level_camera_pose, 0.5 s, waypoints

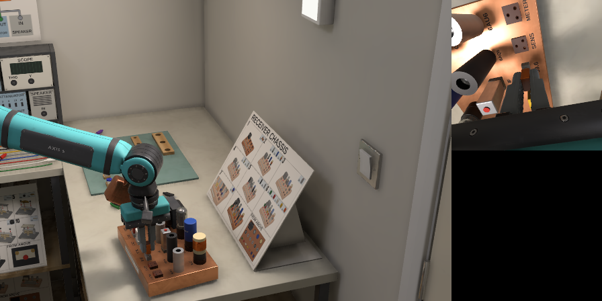R -192 870 1305, 0 100 0, -91 0 -40, 11. Base. Camera 948, 0 42 91, 100 0 0
R452717576500600500409500460011 B500500500

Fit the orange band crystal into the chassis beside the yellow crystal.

R452721576500600500409500460000 B501500500
